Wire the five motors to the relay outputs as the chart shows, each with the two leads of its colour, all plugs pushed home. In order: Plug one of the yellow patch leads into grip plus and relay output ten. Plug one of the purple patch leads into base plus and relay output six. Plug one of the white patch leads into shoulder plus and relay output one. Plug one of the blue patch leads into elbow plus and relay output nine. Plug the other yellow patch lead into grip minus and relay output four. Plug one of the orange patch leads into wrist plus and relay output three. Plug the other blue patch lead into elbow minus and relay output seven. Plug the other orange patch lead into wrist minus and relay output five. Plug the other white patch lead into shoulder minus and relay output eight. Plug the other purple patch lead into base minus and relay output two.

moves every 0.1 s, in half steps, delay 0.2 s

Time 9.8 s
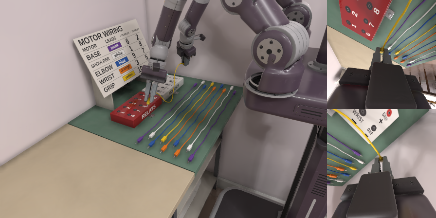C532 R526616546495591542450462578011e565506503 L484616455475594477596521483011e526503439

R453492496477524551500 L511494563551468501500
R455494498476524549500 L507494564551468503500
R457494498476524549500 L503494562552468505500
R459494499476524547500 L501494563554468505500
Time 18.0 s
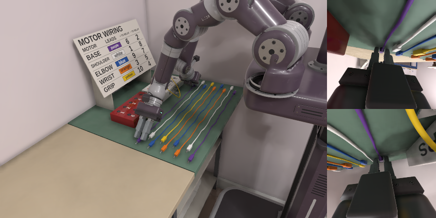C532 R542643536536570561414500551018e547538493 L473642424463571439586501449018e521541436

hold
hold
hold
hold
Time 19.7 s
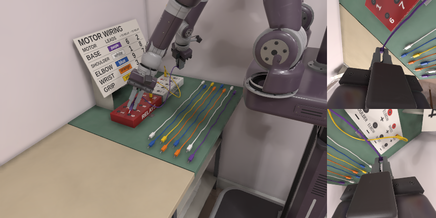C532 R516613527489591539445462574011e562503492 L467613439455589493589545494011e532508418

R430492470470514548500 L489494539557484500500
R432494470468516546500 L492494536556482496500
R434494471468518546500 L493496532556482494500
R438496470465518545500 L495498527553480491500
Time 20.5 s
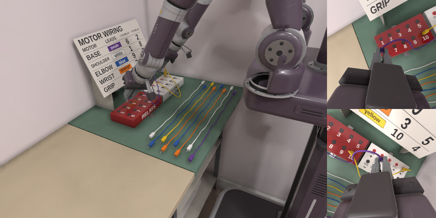C532 R488612515440580510489480597011e562511495 L462611453453576545584522550011e524509412

R476520490479514518500 L498520502523486490500
R489514496489508508500 L500514500511492494500
R500504498
R504498499498500502500 L504498499
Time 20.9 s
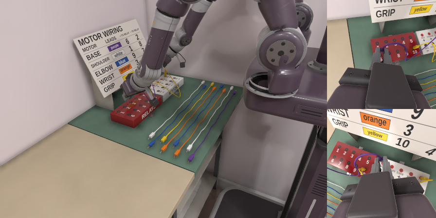C532 R481615513429570503504499600011e560517496 L461614455454569556578501563011e519513411

hold
hold
hold
hold
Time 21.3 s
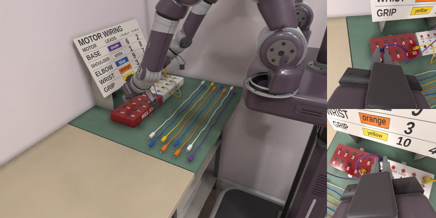C532 R481615513428569503504500600011e560518496 L461614455454569556577500563011e519513411

R504530501502500500500 L504530499
R506558501 L506560499
R504562501 L504564499
R502546502 L502546500500500502500
R502532500 L504530499
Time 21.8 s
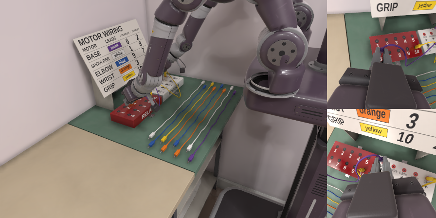C532 R481623513428570503504500600011e558525497 L462622455455569556577500563011e516521412

R504522499500500500500 L504522499
R504520499 L504522499
R502524500 L502524500
R500528500 L500528500
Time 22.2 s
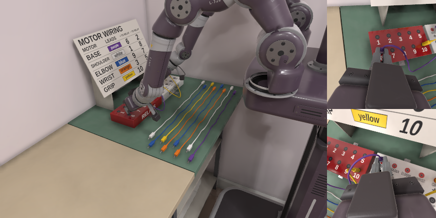C532 R481629513428569503504499600011e557530498 L462629455454569556578500563011e515526412

R498526500 L500526502
R498526500 L500526502497500496500
R500518500
R502510500 L502510500
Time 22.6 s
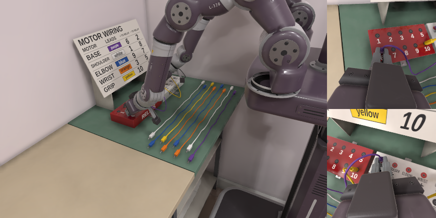C532 R481632513427568503504499600011e556533498 L462631455453567557578501563011e514529413

R502502500 L502504500
L502502500
hold
hold
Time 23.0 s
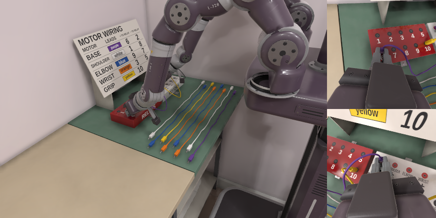C532 R481632513428569503504500600011e556532498 L461631455454568557578500563011e514528413

R502502500502500498511 L502502500498500498511
hold
L502502500500500500500
hold
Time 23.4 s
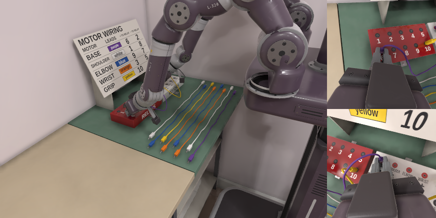C532 R481633513429570503504499600022e556532498 L462632455455569556578500563022e514528413

R516482497 L510484490
R536454498 L524456473
R563430501505496495500 L540430460490506502500
R586420505518486485500 L555422456476516502500
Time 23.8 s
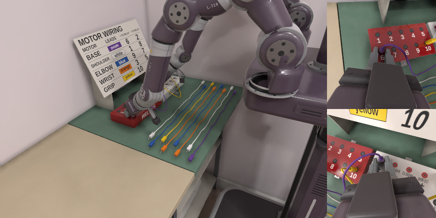C532 R483630513429570503504499600022e558527498 L462630454454569556578500563022e516524411

R590428512528480475500 L555430466460524505500
R577450521532478466500 L544450482452526504500
R564470529535478459500 L529468493446528504500
R559482532535478457500 L521482494445528502500
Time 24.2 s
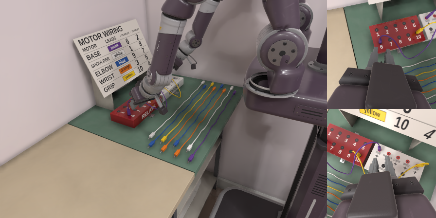C532 R499615514437577507493485599022e569509496 L473615446458578547584514552022e526506409

R558486530533478456505 L519488491445528502505
R560492530533480456500 L518492489445526502500
R563496533532482454509 L518496487443526500504
R563498535530482452500 L518498485443526498500
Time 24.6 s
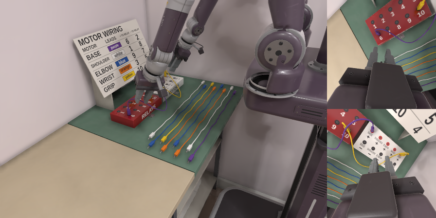C532 R511612521460590519470468590022e570502494 L477612444464591522592530525027e530500415

R565498535528482450514 L515498481442524496505
R567500535527482448500 L515500479442524496500
R571502534527482446503 L516502477444524496503
R575506533525482447500 L518506474444524494500
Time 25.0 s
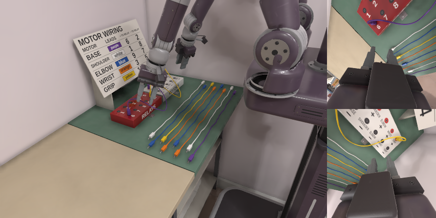C532 R524612528487593534447465577036e568501493 L480612441467594491594533495036e529499425

R577514531523482445500 L518512474444526494500
R577524531521480446500 L520524474444526492500
R574542529519480446500 L518540474446524491500
R570564528518480444500 L516562477447524489500
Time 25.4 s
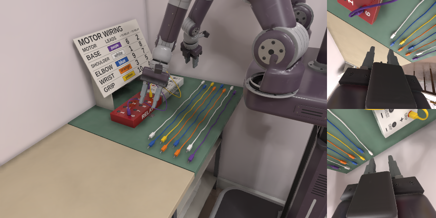C532 R539614535516586549426478563039e563506494 L483614436466586462592521467039e528506435

R553576521514482455500 L511574484458520491500
R528578511508490476500 L506576491477512496500
R513560504505496491500 L505558495
R506526499 L504526497
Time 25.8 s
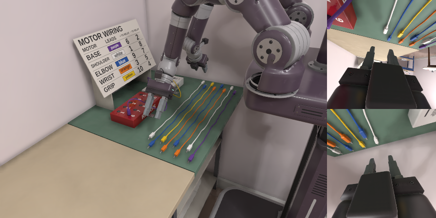C532 R551628540535572560414499551039e555524496 L485627432465572440586500449039e526525446

R504504497
hold
hold
R503514504500500500479 L497514494500500500479
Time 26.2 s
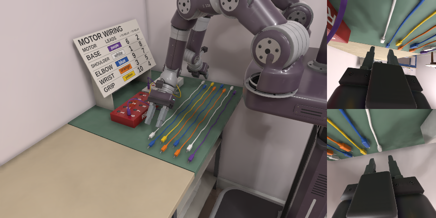C532 R552633540536570561414500551039e554527496 L486632432464571439586500449039e525528446

R507528507500500502500 L494526491
R507534507 L496532491
R505532503 L499532492
R504526501 L499528496
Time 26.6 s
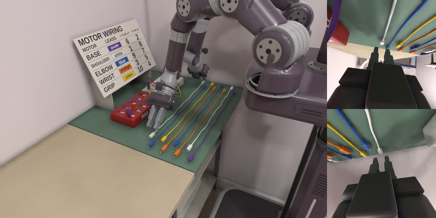C532 R553637542536571561414500551018e554532498 L485636431464571439586500449018e524532446

R502520500 L502520498
R502510498 L502510500
L502502500
hold
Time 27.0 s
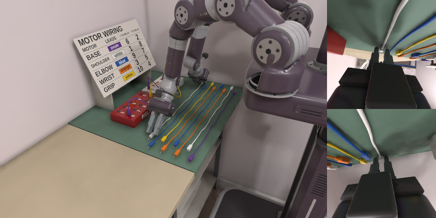C532 R553643542536571561414500551018e553536498 L485642430464571439586500449018e523536447

R502502498500500500482 L502500500500500500482
hold
hold
hold
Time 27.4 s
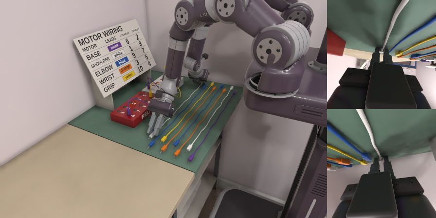C532 R554643542536570562414500551011e553536498 L485642430464571439586500449011e523536447

hold
hold
R498466500498500502500 L498466500502500502500
R493430497497502507500 L494432503507498503500
R480406489496510521500 L488408510524490508500
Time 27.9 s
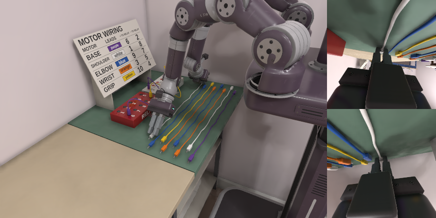C532 R553642542536570561414500551011e554534498 L485641430464571439586500449011e523534446

R464406482494518536500 L479408518539484515500
R449418479490522545500 L468420528550482518500
R443438478486522547500 L465440533551482515500
R437450479485522551500 L462452537553482515500
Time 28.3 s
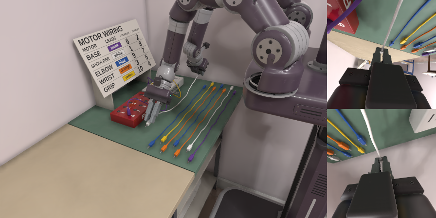C532 R547625540527578556419486557011e560514496 L481624433462579452588517456011e526514438

R435458477485520551500 L460460540555484513500
R431464476482520550500 L463466541555484511500
R428470474479520551500 L463470541556484508500
R426478475479520553500 L463480541558486506500
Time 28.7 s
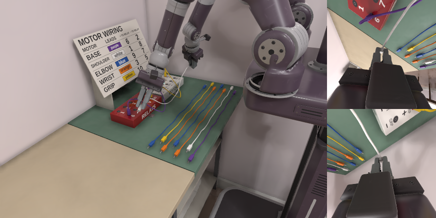C532 R534615535505589545438467571011e567504494 L473615442458588480590538479011e527504428

R422486473477522553500 L461486544558486504500
R422492473475522551500 L465492541557486500500
R422492475475522551500 L466494539557486498500
R424494475472522550500 L466494535556484494500
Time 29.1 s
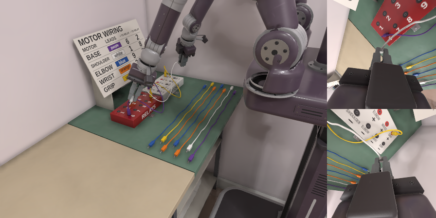C532 R518612530478592533463461584011e569502494 L465611451455589510589544506011e526505421

R426494475470522550500 L467494532554484492500
R429496478470522546500 L468496528551484489500
R432496482470524546500e497520505 L468498524550482485500e464528482
R434498483467526544500 L469502518547478481500e463530484
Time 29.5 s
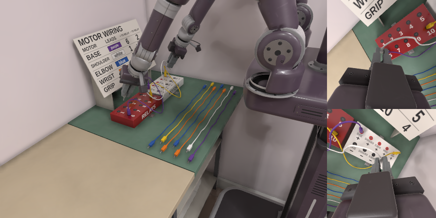C532 R502611525452585521491471595011e570508495 L458611458456581539589533532011e520509416

R439504489469528540500 L470506513545476480500
R456514492475522531500 L475512509533480482500
R475522494483514519500 L486522502522488488500
R487516496490508512500 L494516499511494494500
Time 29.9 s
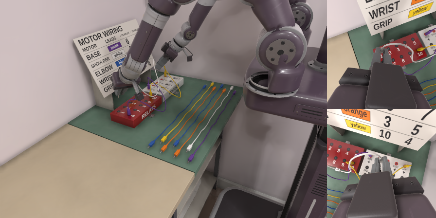C532 R489612522434573515515493599011e565514497 L451611462459571557585507552011e513515414

hold
hold
hold
hold
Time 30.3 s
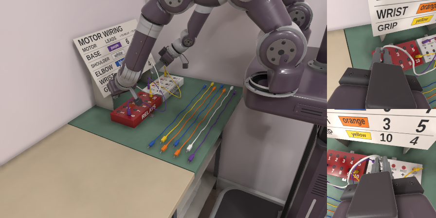C532 R486615522429569515520500598011e564517497 L449614462460569560583499556011e511517413

hold
L502498502
L504498501
hold
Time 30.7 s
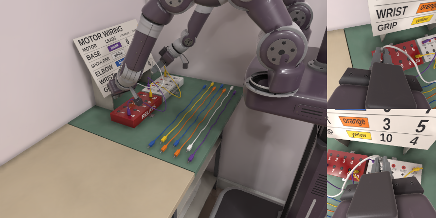C532 R486615522429569515520500598011e564517497 L449614462460569560583500556011e511518413

hold
hold
R504530499500498500500 L502530500
R504558499 L502560498500498500500
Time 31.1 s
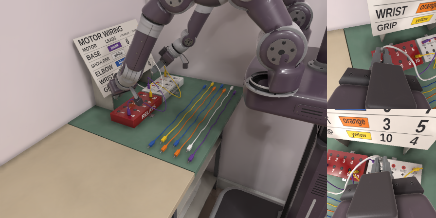C532 R486615522429569515520500598011e564517497 L450614462460569560583500556011e511517413

R504564501 L502564498
R502548502 L502546498
R504532499 L504530497
R504520497 L504522499
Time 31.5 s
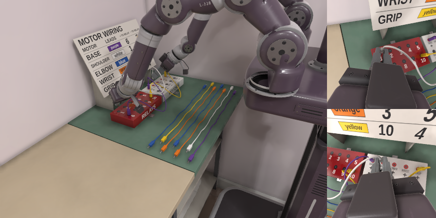C532 R486625522429569514519500598011e561526499 L449625462460569560583499556011e509527414

R504520497 L502520500
R502524500 L502524500
R502528500 L502528500
R500526500 L502526502500500498500
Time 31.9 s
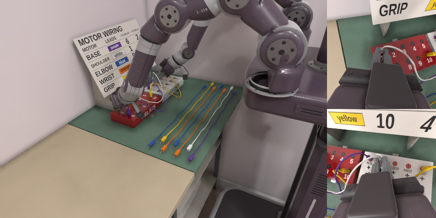C532 R486630522429569514519500598011e560531499 L450629462459569560583500556011e508531415

R500526500 L500524502
R500522500499500494500
R502510500 L502508500
R504502499 L504502499
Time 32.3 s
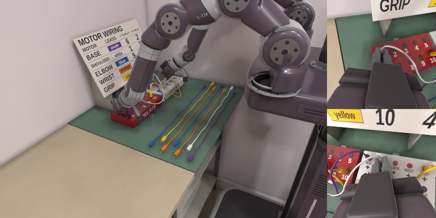C532 R486632522428568515519499598011e560533500 L449631462459567561583499556011e507534415

R504500499 L504500499
hold
hold
R504500499500500500511 L504500499498500500511
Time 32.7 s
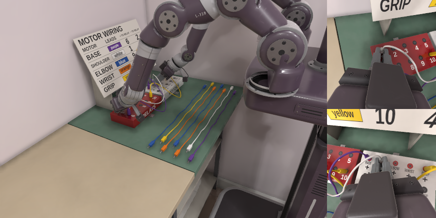C532 R486632522429569514519500598011e560532500 L449631462460569560583499556011e507532415

hold
hold
L504500499
R514484498 L510486490
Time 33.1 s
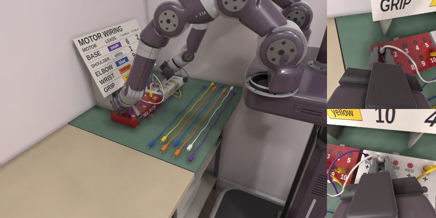C532 R486632522429569514519500598022e560532500 L449631462459569560583500556021e508532415

R535458492 L522460474
R561434487505494493500 L537434457494504503500
R582422483513486479500 L550420448484512511500
R586430483519480468500 L551430454473518517500
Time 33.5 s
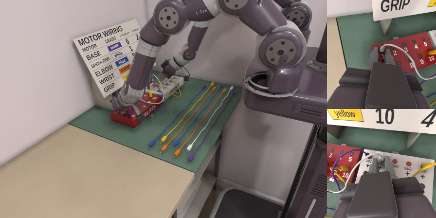C532 R491627521429569514519499598022e564523498 L452627459459569560583500556021e510524412

R575450489521476460500 L539450467463520519500
R564470495523472455500 L528470477456522518500
R557480500524472453500 L523480482454520516500
R555486502524474453503 L523486480451518513503
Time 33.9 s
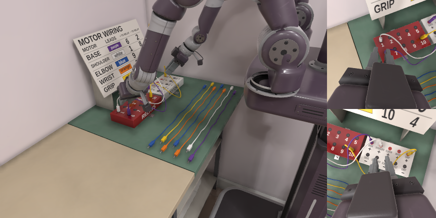C532 R507614518444582515501483599022e573506494 L461614450457576550588521544022e521510410

R558490504524474453500 L524490475449516509500
R558496506522474453505 L526494473448516507506
R556498508522474451500 L527496471446516506500
R555498513524476451504 L527498467445514502505
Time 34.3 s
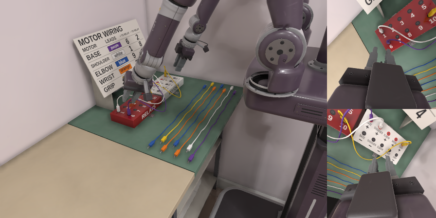C532 R518612519469593521475471592029e573500491 L465612445456585528589540521029e529506412

R557500514524476451500 L528498463443514500500
R557500514522476453504 L531500460443514498503
R557500514520476454500 L533500458442516494500
R557504514520476454500 L535504455444514492500
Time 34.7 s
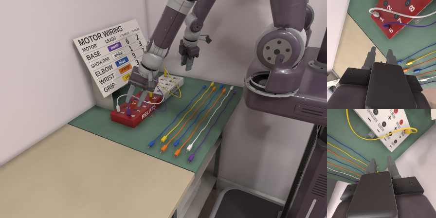C532 R529612521496595532449470581037e569500489 L470611438456590498590544494037e533504417

R555512514518476454500 L536512453445514489500
R555520514519478456500 L538520453445516487503
R553526515517478458500 L539526455445516486500
R551540513517478460503 L537538457447518485500
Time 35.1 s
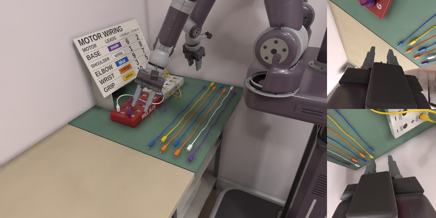C532 R541614524519587546427481566037e565505487 L477613429460586468590531469040e531507424

R547562512515480461500 L535558459448518483500
R534574508513484469500 L527570469461514487500
R517574505507490482500 L515572483478508492500
R508556501 L509554492
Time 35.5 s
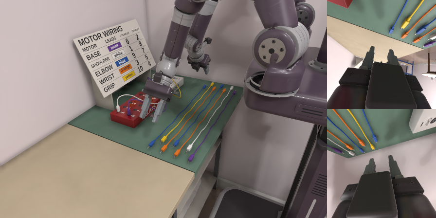C532 R551624527534574558415497553040e557519487 L485623420463574443587505451040e528520434

R504526497 L506524497
R504506497 L504504499
hold
R502498500500500500500
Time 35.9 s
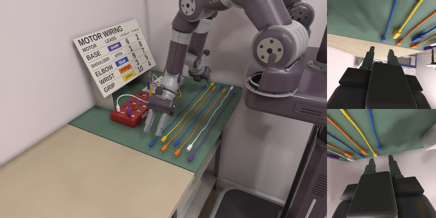C532 R552633527536571561414500550040e554527487 L486633419464571440586500449040e526527436

R501506504502500500477 L498506498500500500478
R506520509 L497520492498500500500
R508530511 L496530491
R506532509500502502500 L497532492
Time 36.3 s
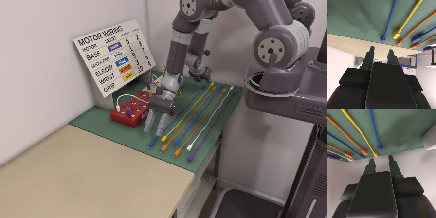C532 R553634528536570561414500550018e554529487 L486634419464571440586500449023e526529436

R505530503 L499528494
R502524500 L502524498
R502516500 L502516500
R500506500
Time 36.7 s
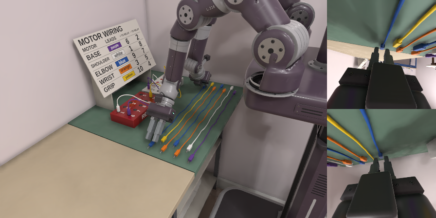C532 R554641529536570561414500551017e553535489 L485640417464570439586500449018e524535436

hold
hold
R502502500500498500483 L502500500500500500482
hold
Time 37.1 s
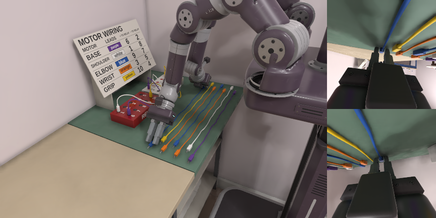C532 R553642529536570561414500551017e553535489 L485642417463570439586500449018e524536437

hold
hold
hold
hold
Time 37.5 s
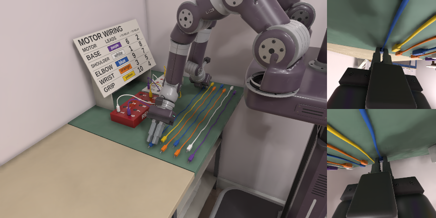C532 R554642529536570561414500551011e553536488 L485642417464570439586500449011e524536437

R498466500498502502500 L500466500502500502500
R494430501499502506500 L501430504506498501500
R480404500496508523500 L502406522519490505500
R465404498493516540500 L507406537534482508500
R451418501490520548500 L505420550544478508500
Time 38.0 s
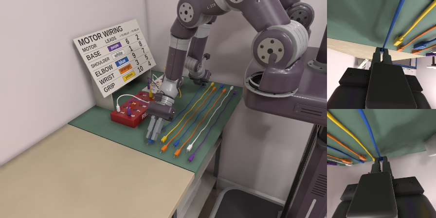C532 R552634530534572560414497551011e556523488 L485633418464573442586503449011e527524434

R443436502487520553500 L500436559548476508500
R437450501485520551500 L497452563548476508500
R433458502483518552500 L498458567550476507500
R431464500481518554500 L498466569552476507500
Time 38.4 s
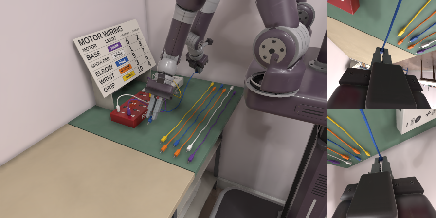C532 R541618529513585551428473564011e566507490 L485618429466585461592522467011e532508428

R431472498479516554500 L499472571554476505500
R430480496477516551500 L497480572556476504500
R428486497476516549500 L493488574555478502500
R431492498474516549500 L491492577555478502500
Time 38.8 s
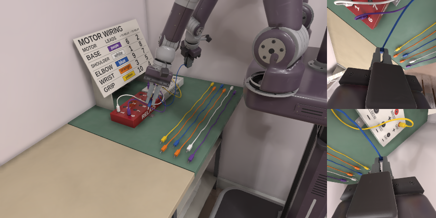C532 R526612529486591539450460577011e572502492 L484612444466593488594533494011e535501423

R433496498472516550500 L491492577555476502500
R435496497470516546500 L493494574555476500500
R437494499469518544500 L492494570555474498500
R441496500467520542500 L490496567555474498500
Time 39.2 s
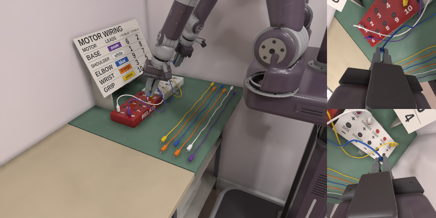C532 R511611529460588525474463589011e573505496 L482610460464592518592532523011e536503422

R443498502466520539500 L489498565555474498500
R448502503464522537500 L487498563554474496500
R452506506465522533500 L486502555552474495500
R465516508472518525500 L489512541540478495500
